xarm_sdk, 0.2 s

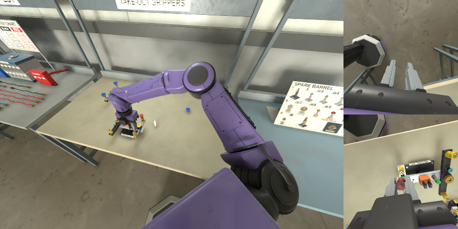R 549 -34 146, -1 -1 -100, 70 71 -1, 22. L 350 430 221, 0 0 -100, 96 27 0, 26. Base. Head -30 48. Camera 118 -38 669, 58 -33 -75, -50 -87 0
right.set_servo_cartesian([549.0, -34.1, 145.8, -179.5, 0.0, 135.6])
right.set_gripper_position(199)
left.set_servo_cartesian([350.4, 430.0, 221.0, -179.9, -0.2, 105.8])
left.set_gripper_position(235)
base.move(0.0, 0.0, 0.0)
head.move(-29.9, 48.4)

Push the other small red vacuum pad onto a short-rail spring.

right.set_servo_cartesian([548.8, -30.3, 134.7, -179.9, 0.0, 135.6])
right.set_gripper_position(3)
left.set_servo_cartesian([350.4, 429.2, 221.3, -179.9, -0.2, 105.8])
